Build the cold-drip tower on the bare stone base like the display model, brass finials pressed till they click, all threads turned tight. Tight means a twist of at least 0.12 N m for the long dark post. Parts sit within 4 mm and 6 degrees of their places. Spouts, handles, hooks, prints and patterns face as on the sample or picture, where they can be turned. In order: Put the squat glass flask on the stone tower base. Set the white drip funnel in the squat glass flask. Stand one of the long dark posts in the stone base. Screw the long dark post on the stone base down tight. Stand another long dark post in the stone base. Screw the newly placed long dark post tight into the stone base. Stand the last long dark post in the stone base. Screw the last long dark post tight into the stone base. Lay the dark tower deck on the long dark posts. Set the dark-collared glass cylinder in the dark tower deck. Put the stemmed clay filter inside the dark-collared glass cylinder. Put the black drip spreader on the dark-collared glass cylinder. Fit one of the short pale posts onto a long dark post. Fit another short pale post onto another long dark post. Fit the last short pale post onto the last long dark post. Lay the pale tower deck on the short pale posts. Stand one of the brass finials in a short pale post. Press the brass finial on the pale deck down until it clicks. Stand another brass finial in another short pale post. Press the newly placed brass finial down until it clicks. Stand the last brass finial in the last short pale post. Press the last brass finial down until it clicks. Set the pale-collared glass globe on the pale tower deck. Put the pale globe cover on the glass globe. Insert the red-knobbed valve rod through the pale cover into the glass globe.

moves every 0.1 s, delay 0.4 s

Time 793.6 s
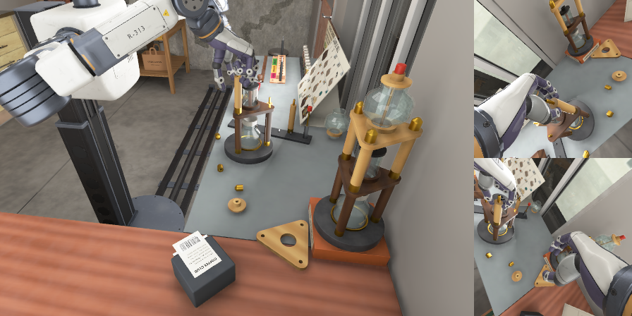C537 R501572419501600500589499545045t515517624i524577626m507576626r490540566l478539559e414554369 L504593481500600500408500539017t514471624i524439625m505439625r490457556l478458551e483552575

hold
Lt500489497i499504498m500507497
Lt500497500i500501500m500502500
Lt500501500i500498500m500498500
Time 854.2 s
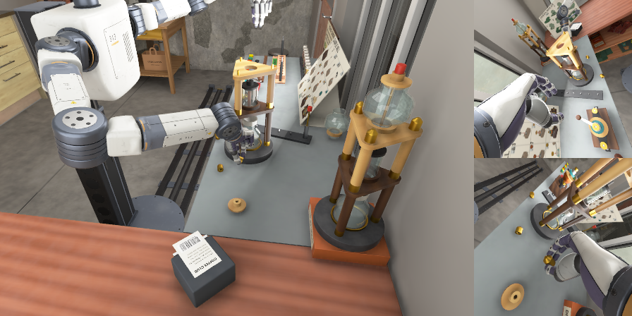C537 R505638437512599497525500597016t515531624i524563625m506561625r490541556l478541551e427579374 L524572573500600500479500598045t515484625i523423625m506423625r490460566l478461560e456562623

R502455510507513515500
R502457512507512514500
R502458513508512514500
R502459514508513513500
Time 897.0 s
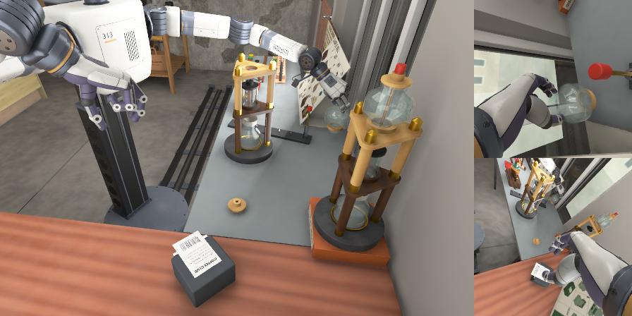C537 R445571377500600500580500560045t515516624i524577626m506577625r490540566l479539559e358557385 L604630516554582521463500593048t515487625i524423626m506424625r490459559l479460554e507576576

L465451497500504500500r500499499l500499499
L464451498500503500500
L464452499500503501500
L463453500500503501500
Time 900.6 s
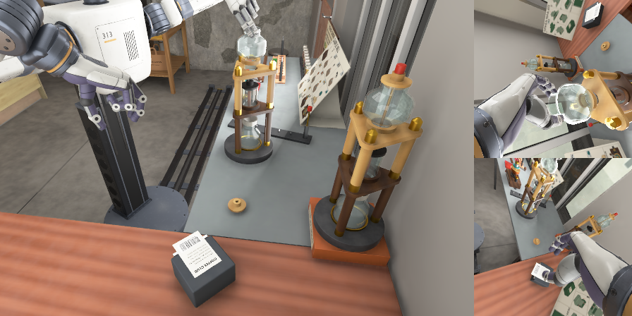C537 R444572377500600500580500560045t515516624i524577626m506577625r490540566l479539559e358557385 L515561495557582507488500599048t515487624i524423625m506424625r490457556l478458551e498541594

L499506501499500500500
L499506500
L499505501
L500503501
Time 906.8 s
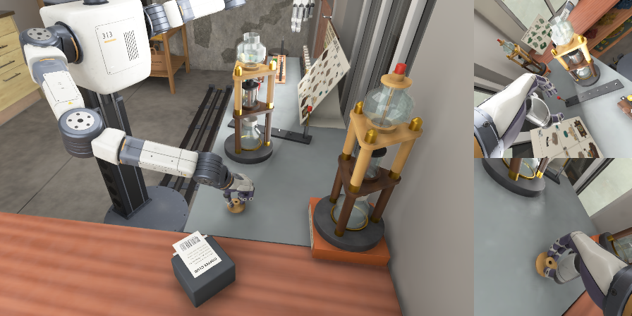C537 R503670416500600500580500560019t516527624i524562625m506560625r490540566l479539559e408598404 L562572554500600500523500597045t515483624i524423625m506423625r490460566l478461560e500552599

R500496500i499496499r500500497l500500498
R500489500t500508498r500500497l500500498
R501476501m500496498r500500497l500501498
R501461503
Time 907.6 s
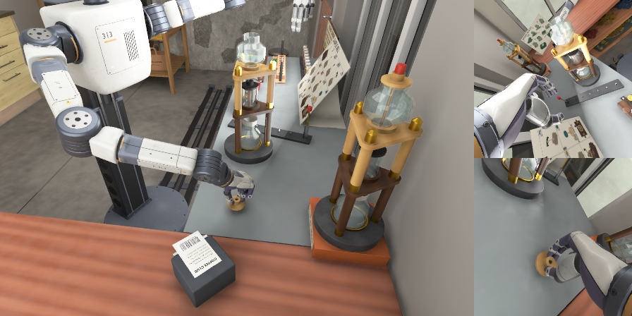C537 R503663416500600500580500560018t515528624i523561625m506559625r490540559l479540554e407594402 L562572554500600500523500597045t515483624i524423625m506423625r490460566l478461560e500552599

R503445519r499501499
R503446521
R503446524500499500500e507470501
R503447525t501508498r500501499
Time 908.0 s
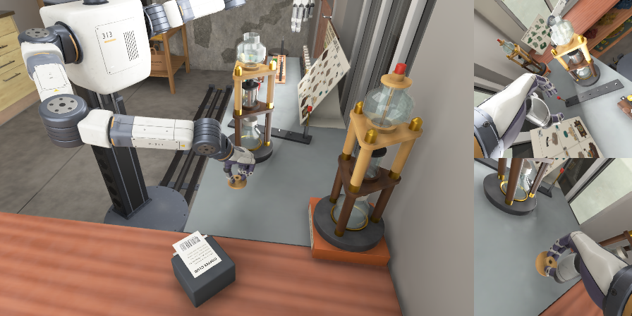C537 R504638421500600500580500560018t515528624i523561625m506559625r490541558l478541552e406581397 L562572554500600500523500597045t515483624i524423625m506423625r490460566l478461560e500552599

R504448527
R505449529
R505450530
R505450531e513472512
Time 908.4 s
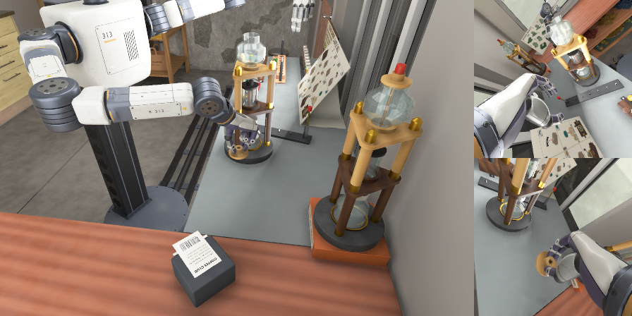C537 R505619429500600500580500560018t515528624i523561625m506559625r490542557l478541552e408569397 L562572554500600500523500597045t515483624i524423625m506423625r490460566l478461560e500552599

R504451533e513469514
R505452534
R505453535
R506454536
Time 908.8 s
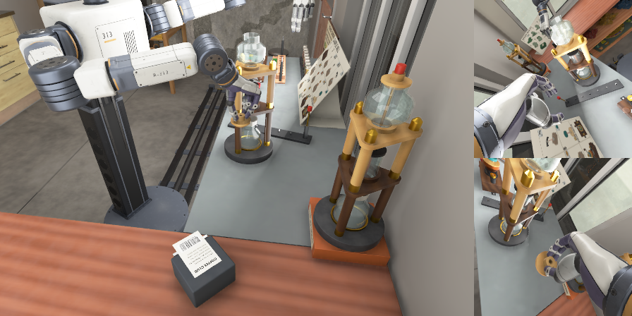C537 R507598440500600500580500560018t516528624i523561625m506559625r490542556l478541551e412559401 L562572554500600500523500597045t515483624i524423625m506423625r490460566l478461560e500552599

R506454538
R506455539e515471528
R505457541e515470531
R505459542e514473533
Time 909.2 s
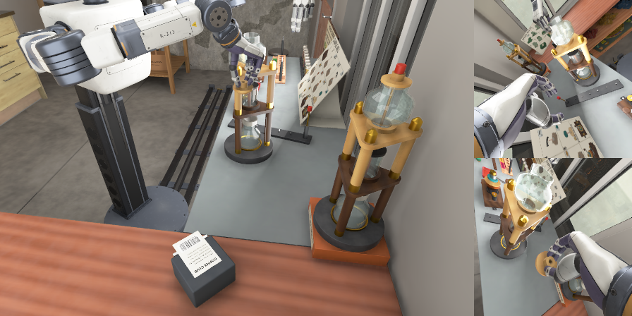C537 R509579454500600500580500560018t516528624i523561625m506559625r490542556l478541551e418548409 L562572554500600500523500597045t515483624i524423625m506423625r490460566l478461560e500552599

R506461544e515475536
R507465545
R507472545e512478539
R506482542e508480536
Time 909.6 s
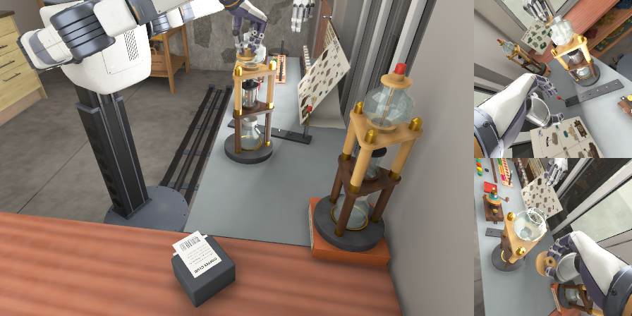C537 R511561470500600500580500560018t516528624i523561625m506559625r490542556l478541551e425537421 L562572554500600500523500597045t515483624i524423625m506423625r490460566l478461560e500552598

R505497534e505488525
R503513522
R502520511
R501519503
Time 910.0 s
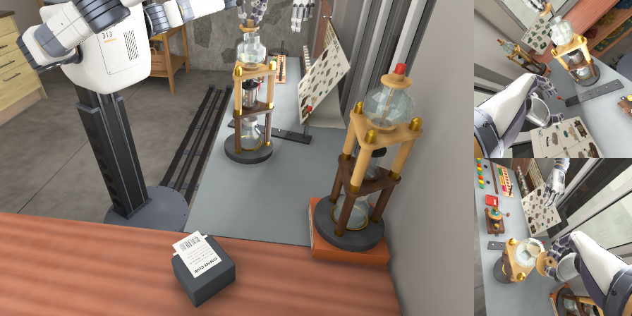C537 R514548488500600500580500560018t516528624i523561625m506559625r490542556l478541551e430528436 L562572554500600500523500597045t515483624i524423625m506423625r490460566l478461560e500552599

R500512500
R499506500
hold
hold
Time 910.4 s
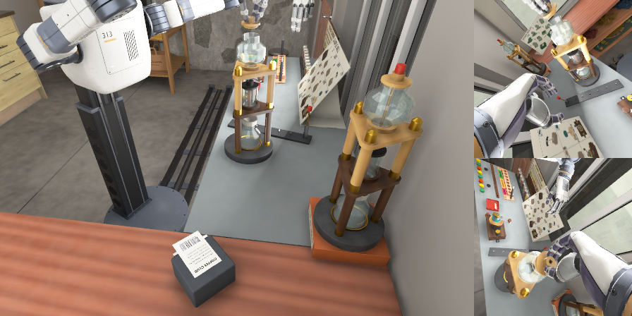C537 R515553496500600500580500560018t516528624i523561625m506559625r490542556l478541551e431529438 L562572554500600500523500597045t515483624i524423625m506423625r490460566l478461560e500552599

hold
hold
R502501500
R503503500
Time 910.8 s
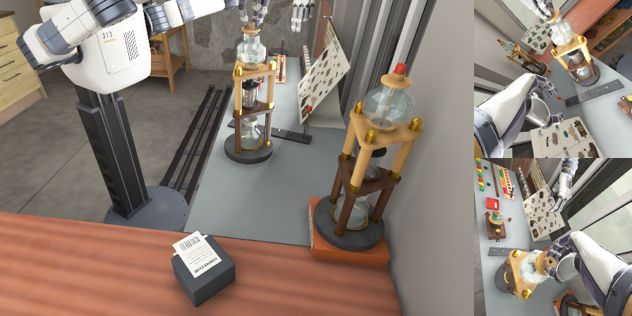C537 R515555496500600500580500560018t516528624i523561625m506559625r490542556l478541551e431530437 L562572554500600500523500597045t515483624i524423625m506423625r490460566l478461560e500552599

R502505501
R501506500
R500506500
R500506499
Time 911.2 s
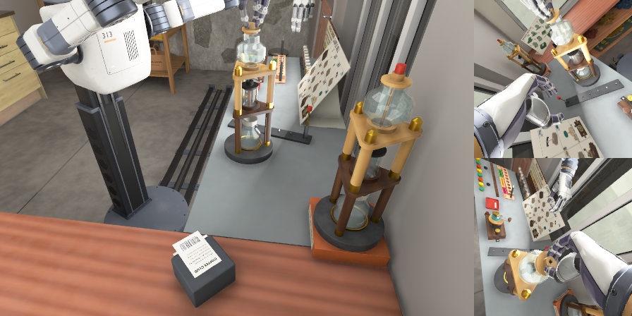C537 R516555496500600500580500560018t516528624i523561625m506559625r490542556l478541551e431530438 L562572554500600500523500597045t515483624i524423625m506423625r490460566l478461560e500552599

R499505500
hold
R500501500
hold
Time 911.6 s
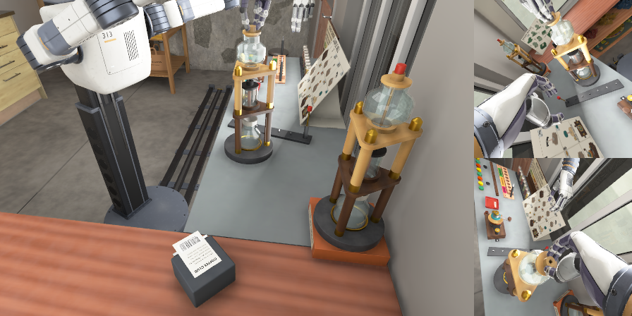C537 R516558496500600500580500560018t516528624i523561625m506559625r490542556l478541551e432531437 L562572554500600500523500597045t515483624i524423625m506423625r490460566l478461560e500552599

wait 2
Rt500504499i500498500m500498499 L501505497500498500500t500495500i500505500m500505500
Rt500501500i500499500m500499500 L503511491500496500500
Rt500498500i500502500m500502500 L507521482500492500500t500495500i500505500m500505500
Rt500496500i500504500m500504500 L510528474500489500500t500499500i500501500m500501500
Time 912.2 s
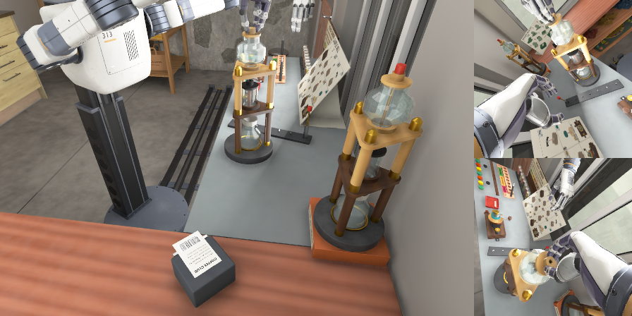C537 R516559496500600500580500560018t516528624i523561625m506559625r490542556l478541551e432532437 L562572554500600500523500597045t515483624i524423625m506423625r490460566l478461560e500552599

Rt500491500i500511500m500513500r500499502l500500502 L512534468500488500500t500493499i499504499m500503499r500500498l500500499
Rt500493500m500513500 L513536465500488500500t500498500i500502500m500501500r500500499e505509493
Rt500497500m500509500r500499506l501498505 L513537463500488500500t500492499i500505499m500505499r500500498l501500498
Rm500503500r500499504l500499503 L513537463500488500500t500502501i500498501m500500501r500500501l501500501
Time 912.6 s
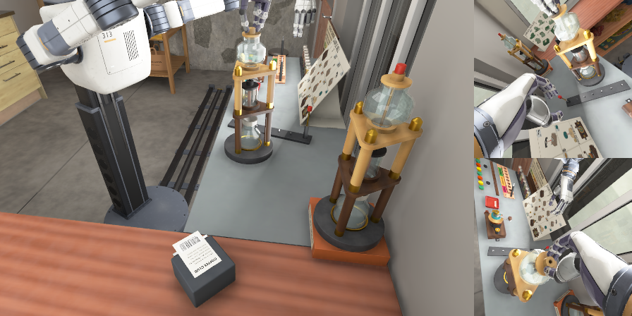C537 R516559496500600500580500560022t515525624i524563625m506561625r490542556l478541551e432532437 L564579547500600500513500599035t515479624i524429625m506428625r490460566l478461560e500556599

Ri500501500l501499505 L513539464500488499500
R500499500r500500502 L513540466499488499500l500500501
R500493500r500501503l501499503 L512541468499488499500i500499500m500499500
R500485500r500500502 L511543470500488500500e506512483
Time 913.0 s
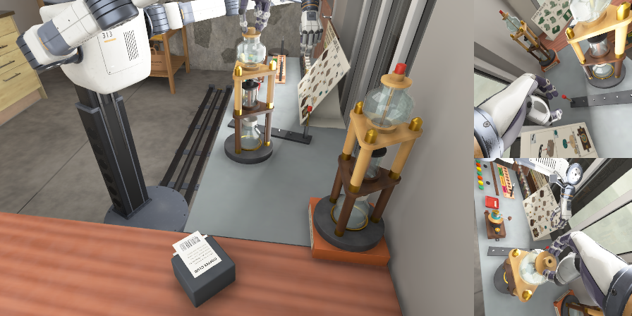C537 R516559496500600500580500560039t515520624i524573625m506574625r490541562l478540556e432531437 L569594533499600501497499600026t515473624i524432625m506432625r490460565l479461558e502560595

R498480497r500500502 L510544473500488500500e505512485
R495481492t500497500i500503500m500503500 L509545478500488499500e503514488
R488487479 L505542485500489499500e501515494
R481497465 L502535492500490499500e500511499
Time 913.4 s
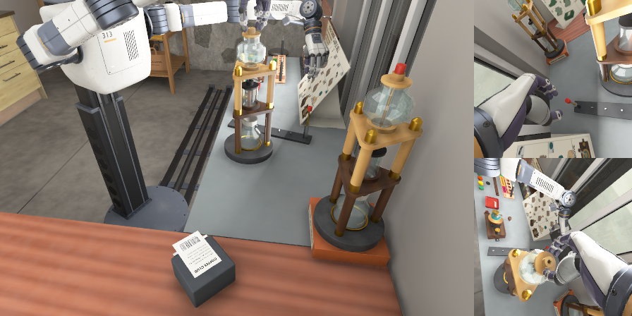C537 R516556496500600500580500560039t515520624i524573625m506574625r490541564l479539559e432530437 L574610520499600500480500598033t515477625i523429626m506430625r490460566l479461560e505565588

R476506454i500501500 L501524497
R473512449e470508453 L500515498500497500500
R472515449 L500506499
R472516449
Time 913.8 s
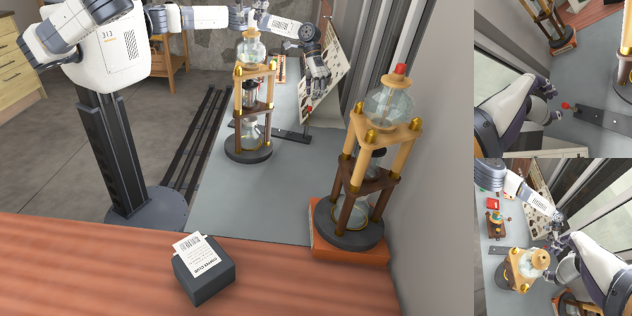C537 R512551489500600500580500560044t515517624i524576625m507576625r490541565l479539559e427528431 L577627513500600500465500594033t515477625i523429626m506429625r490460566l479461560e506570585

R473517451
R473518451e466515464
R473519450e464515467
R473519449e463517470
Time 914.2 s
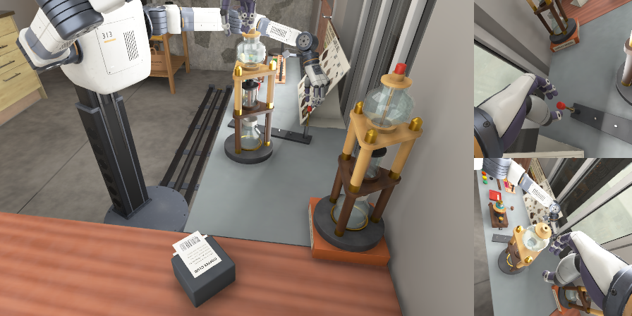C537 R501556468501600500580499560044t515517624i524576625m507577625r490541565l479539559e415533413 L577631513500600500463500593033t515477625i523429626m506429625r490460566l479461560e506572585

R473519451e464519473
R474518452e463519476
R477516457e467516481
R480513464
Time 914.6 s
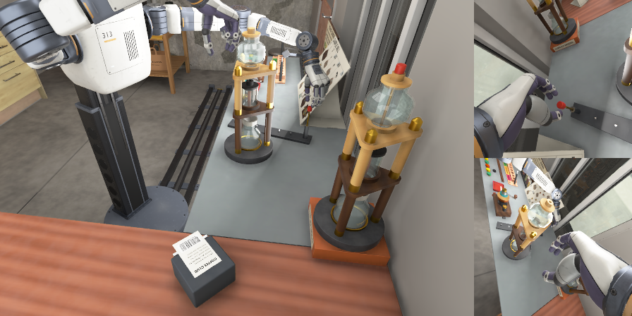C537 R490564449501600500580499560044t515517624i524576625m507577625r490541565l479539559e401539399 L577631513500600500463500593033t515477625i523429626m506429625r490460566l479461560e506572585

R486509474
R492505485
R497502493
hold
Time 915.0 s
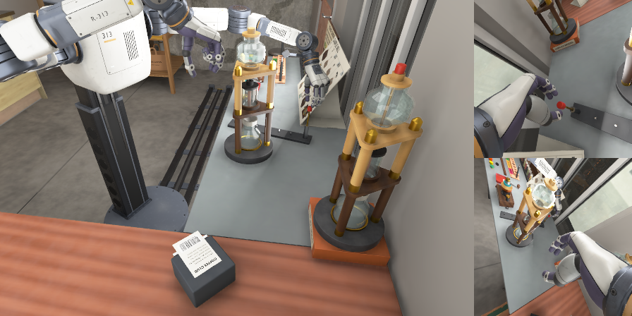C537 R479571429501600500580499560044t515517624i524576625m507577625r490541565l479539559e388546391 L577631513500600500463500593033t515477625i523429626m506429625r490460566l479461560e506572585

hold
hold
L500503500
L500507500
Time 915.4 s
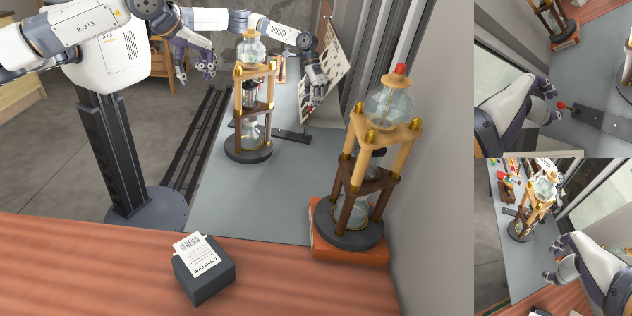C537 R478572427500600500580500560044t515517624i524576625m507577625r490541565l479539559e385548389 L577631513500600500463500593033t515477625i523429626m506429625r490460566l479461560e506572585

L500512500
L501515500t500494500i500506500m500505500
L501514500
L500510500t500494500i500506500m500505500
Lt500495500i500506500m500505500
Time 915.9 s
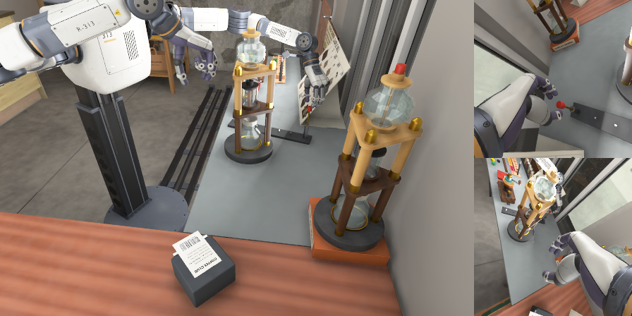C537 R477572427500600500580500560044t515517624i524576625m507577625r490541565l479539559e385548389 L577633513500600500463499593033t515477625i523429626m506429625r490460566l479461560e506573584

Lt500495500i500506500m500505500
L500500500t500495500i500507500m500505500
Lt500495500i500507500m500505500
Lt500500499i500501499m500505500
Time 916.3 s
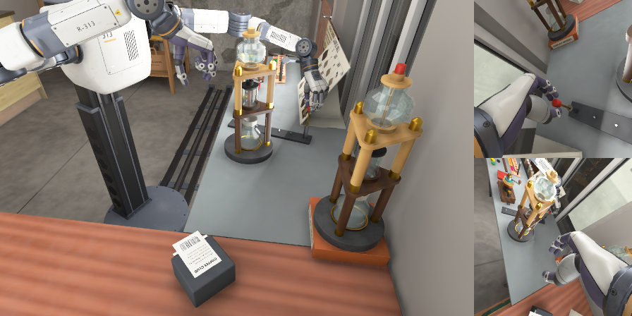C537 R478572427500600500580500560044t515517624i524576625m507577625r490541565l479539559e385548389 L577638513500600500463500593021t515471625i523435626m506435625r490460566l479461560e506576584

Lt500497499i500502499m500501500
Lt501491498i499506498m500501499r500500499
Lt501486497i499508498m500503498r500500497l500500498
Lt501488497l501500497
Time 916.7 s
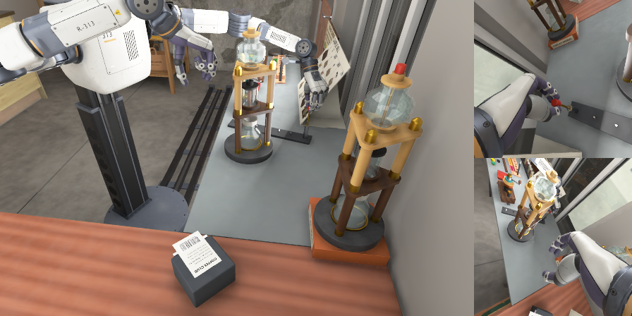C537 R477572427500600500580500560044t515517624i524576625m507577625r490541565l479539559e385548389 L577638513500600500463500593013t515468625i524441627m506441626r490460566l479461560e506576584

L500496500r500500497
L500489500r500500497l501499497
L500477500e499487504
L500466500r500500497l500500498e499482505
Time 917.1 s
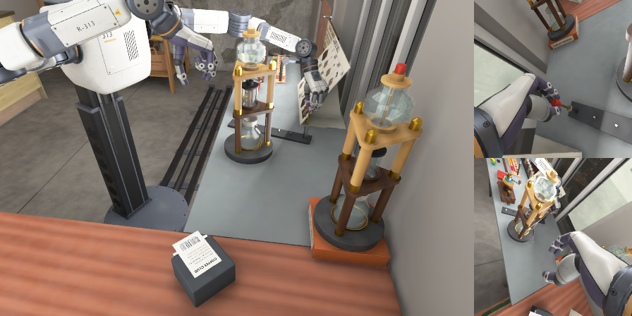C537 R478572427500600500580500560044t515517624i524576625m507577625r490541565l479539559e385548389 L577638513500600500463500593011t515467625i525441626m506441625r490460564l479461558e506576584

R499500500 L500459500r500500497l500500498e500479504
L499457500
L497452498
L493447498r499499498l500499498
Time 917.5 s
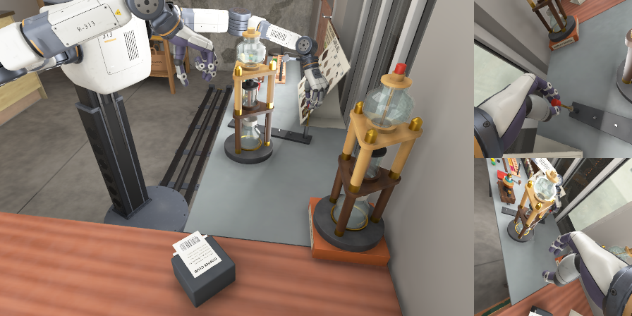C537 R478572427500600500580500560044t515517624i524576625m507577625r490541565l479539559e385547389 L577632513500600500463500593011t515467625i525441626m507441625r490460561l479460555e506571585

L488443497
L483441496e495475508
L480443495500500500500t502490497r500498499l500499499e495475507
L478445494e495478506
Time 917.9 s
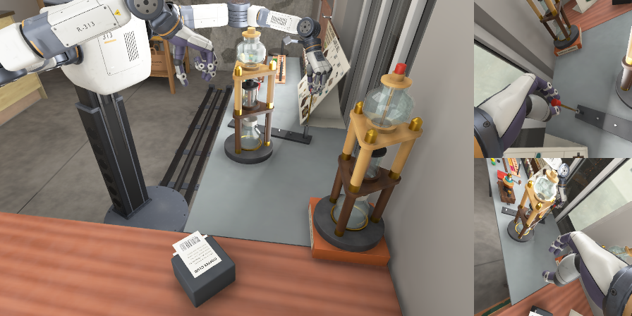C537 R478572427500600500580500560044t515517624i524576625m507577625r490541565l479539559e385548390 L576611513500600500463500593011t515467625i525441626m507441625r490460558l479460553e505564586

L475447493e495481505
L473446492e495477502
L471447492
L470448492
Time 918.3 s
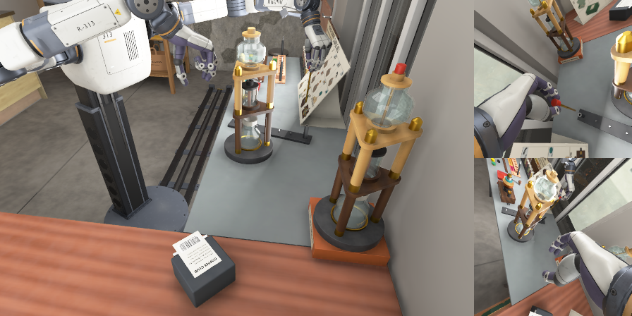C537 R477572427500600500580500560044t515517624i524576625m507577625r490541565l479539559e385548389 L568588511500600500463500593011t515467625i525441626m507441625r490458556l478459551e504554589

L469448491
L469450491
L468450491e494476494
L467451491e493475494
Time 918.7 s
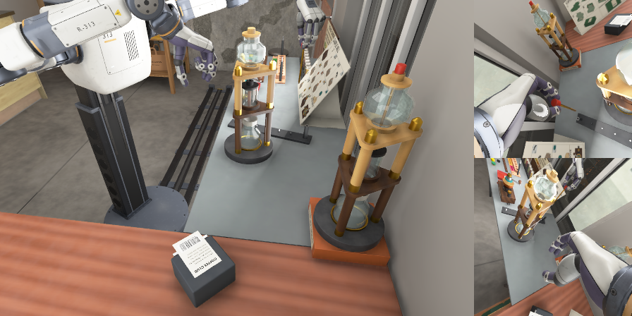C537 R477572427500600500580500560044t515517624i524576625m507577625r490541565l479539559e385548389 L558569508500600500463500593011t515467625i525441626m507441625r490457556l478458551e501546590

L465452491e492475493
L464453490e492476491
L463453490e491475489
L462454489e490475488
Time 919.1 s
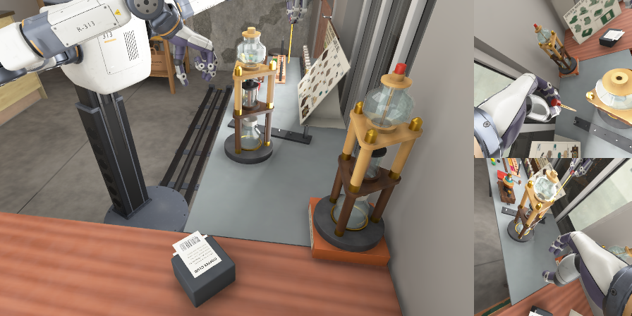C537 R478572427500600500580500560044t515517624i524576625m507577625r490541565l479539559e385548389 L546549505500600500463500593011t515467625i525441626m507441625r490457556l478458551e499537588

L463459490e490477489
L465465490e490479489
L471477492
L478491494
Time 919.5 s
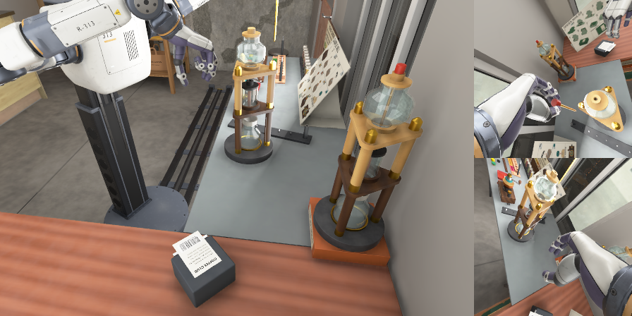C537 R477572427500600500580500560044t515517624i524576625m507577625r490541565l479539559e385548389 L531530501500600500463500593011t515467625i525441626m507441625r490457556l478458551e496527584

L487503497
L495510499
L499510500
L500506500
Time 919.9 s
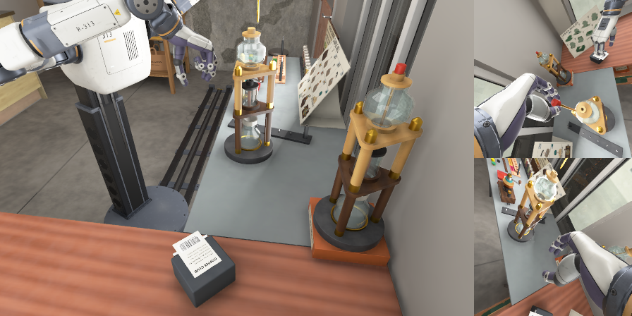C537 R477572427500600500580500560044t515517624i524576625m507577625r490541565l479539559e385548389 L517518497500600500463500593011t515467625i525441626m507441625r490457556l478458551e493521581

Lt503489497m499504498
hold
hold
hold
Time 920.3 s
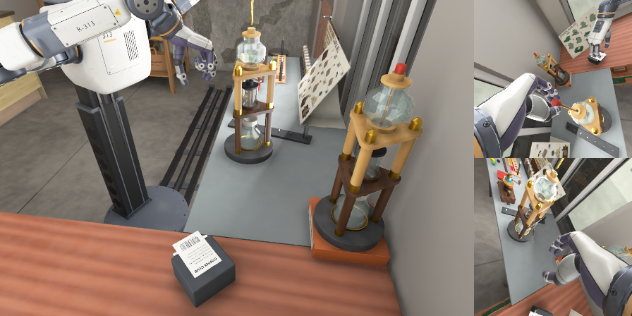C537 R478572427500600500580500560044t515517624i524576625m507577625r490541565l479539559e385548389 L515521497500600500463500593011t515467625i525441626m507441625r490457556l478458551e493522583

L501502500
L501503499i498508498
L501505499t502488497
L500505499i498509497
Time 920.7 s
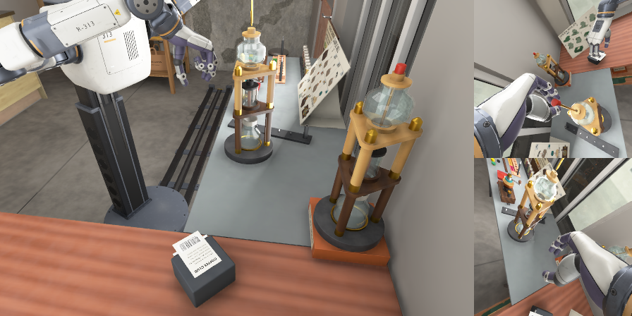C537 R477572427500600500580500560044t515517624i524576625m507577625r490541565l479539559e385548389 L515521497500600500463500593011t516467625i525441626m506442625r490457556l478458551e493522583

L500506500
L500506500t502488496m500504498r500499499
L500500500t502487496
Lt502486496i497510497
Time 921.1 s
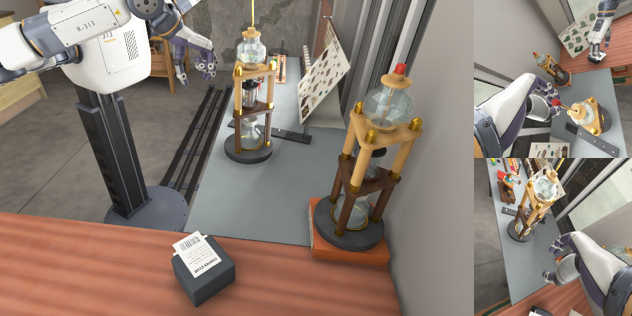C537 R477572427500600500580500560044t515517624i524576625m507577625r490541565l479539559e385548389 L515522496500600500463500593010t516467625i525441627m506442625r490457556l478458551e494523583

hold
hold
hold
hold
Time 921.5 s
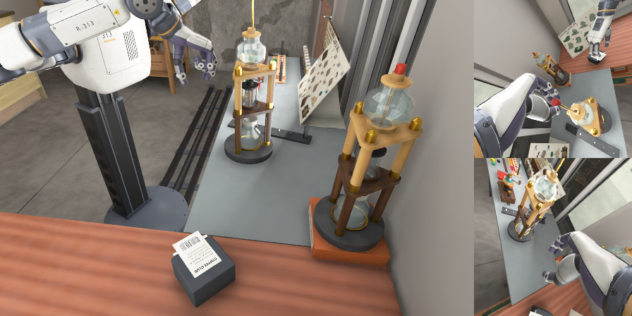C537 R477572427500600500580500560044t515517624i524576625m507577625r490541565l479539559e385548389 L515523496500600500463500593010t516467625i525441626m506442624r490457556l478458551e494523583

R501500500
L501499500
L501497500
L500495500
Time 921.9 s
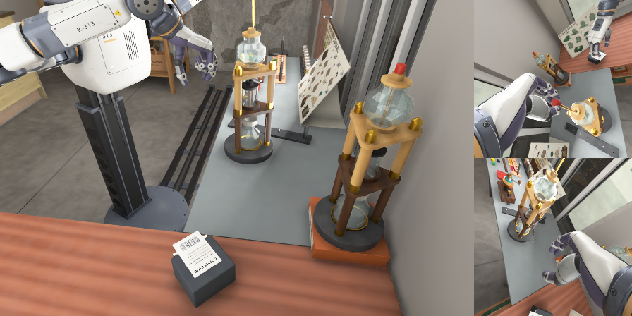C537 R477572427500600500580500560044t515517624i524576625m507577625r490541565l479539559e385548389 L515523496500600500463500593010t516467625i524441627m506442624r490457556l478458551e494523583

L499494499
Lt501486496
hold
R500500500
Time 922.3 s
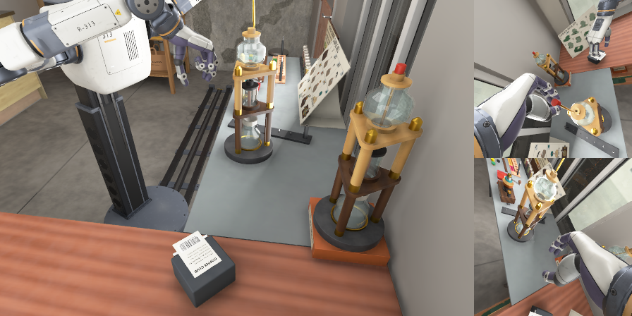C537 R478572427500600500580500560044t515517624i524576625m507577625r490541565l479539559e385548390 L515522496500600500463500593010t516467625i524441627m506442625r490457556l478458551e494523583

hold
hold
L500500501499500501500
L500499502497500503500
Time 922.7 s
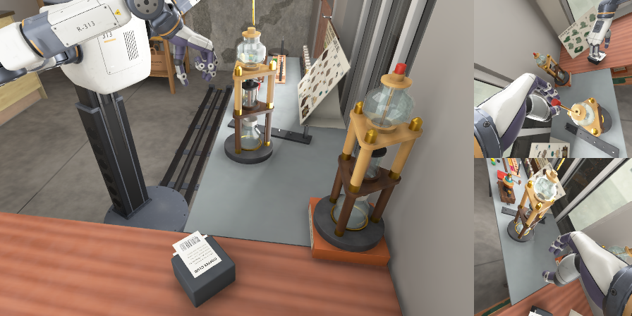C537 R478572427500600500580500560044t515517624i524576625m507577625r490541565l479539559e385548390 L515521496500600500463500593010t515467625i524441627m506442625r490457556l478458551e493522582

L501499503497500504500
L502500503497500503500
L501500502498500502500
hold
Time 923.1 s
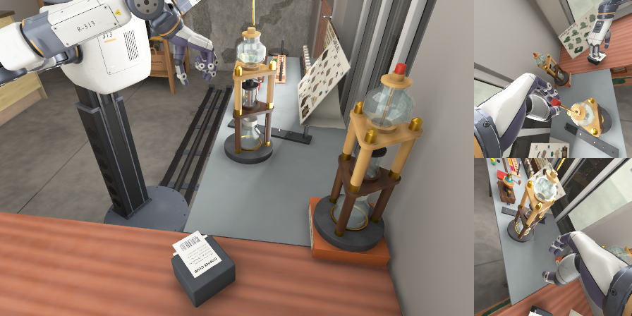C537 R478572427500600500580500560044t515517624i524576625m507577625r490541565l479539559e385548390 L515521496498600499463501593010t515467625i524441627m506442625r490457556l478458551e494523583

Lt501488496m501503499
Lt501490497i498509497m501502500
hold
L500501500
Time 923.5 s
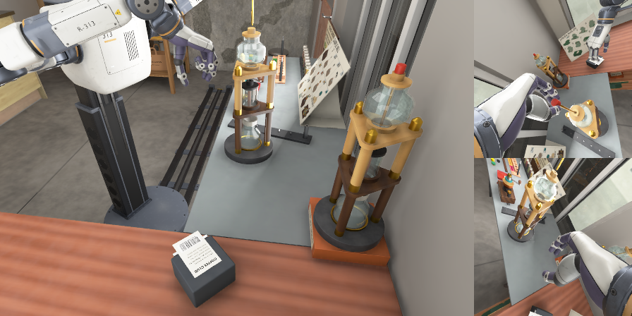C537 R478572427500600500580500560044t515517624i524576625m507577625r490541565l479539559e385548390 L515521497495600496463502593010t515467625i524441627m506442625r490457556l478458551e494524584

L500503499
L500505499
L500506500
L500506500
